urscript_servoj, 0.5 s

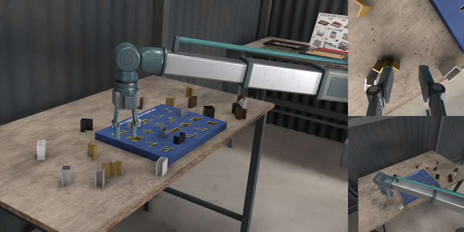R joints -44 96 221 221 0 -97 82, 693 623 972, 0 0 -100, -62 -79 0, 37. Torso joints 607. Base. Camera -9 1518 1465, 48 -80 -36, -84 -54 6
servoj([-0.7699, 1.6839, 0.221, 0.221, -0.0025, -1.6869, 1.4333])
rq_move(157)
set_torso([0.607])
set_base([0.000, 0.000, 0.0000])

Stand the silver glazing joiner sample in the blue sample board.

servoj([-0.8598, 1.6534, 0.259, 0.259, 0.0008, -1.6507, 1.8087])
set_base([0.000, 0.000, 0.0001])
